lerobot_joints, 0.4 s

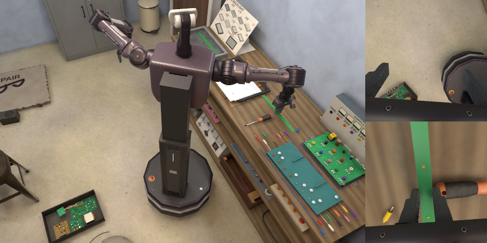R joints 21 101 -63 94 -48 7 53, 277 -581 830, 0 0 -100, -59 81 1, 19. L joints -50 122 14 95 -48 16 119, 439 454 898, 0 0 -100, 0 -100 0, 110. Torso joints 765. Base. Camera -1020 -206 2223, 61 11 -78, 21 -98 2
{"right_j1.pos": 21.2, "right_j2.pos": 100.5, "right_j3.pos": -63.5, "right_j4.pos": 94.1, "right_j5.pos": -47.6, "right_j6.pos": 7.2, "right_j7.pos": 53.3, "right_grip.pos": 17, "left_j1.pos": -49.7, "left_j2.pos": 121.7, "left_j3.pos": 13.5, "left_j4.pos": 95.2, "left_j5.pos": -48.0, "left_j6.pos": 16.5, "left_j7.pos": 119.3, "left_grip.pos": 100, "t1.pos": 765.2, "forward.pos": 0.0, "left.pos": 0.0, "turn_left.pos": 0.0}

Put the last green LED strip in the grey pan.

{"right_j1.pos": 21.2, "right_j2.pos": 101.0, "right_j3.pos": -63.8, "right_j4.pos": 94.5, "right_j5.pos": -47.2, "right_j6.pos": 7.3, "right_j7.pos": 53.4, "right_grip.pos": 8, "left_j1.pos": -49.2, "left_j2.pos": 121.4, "left_j3.pos": 13.3, "left_j4.pos": 95.6, "left_j5.pos": -48.2, "left_j6.pos": 16.2, "left_j7.pos": 119.2, "left_grip.pos": 100, "t1.pos": 765.2, "forward.pos": 87.1, "left.pos": 53.7, "turn_left.pos": 14.1}
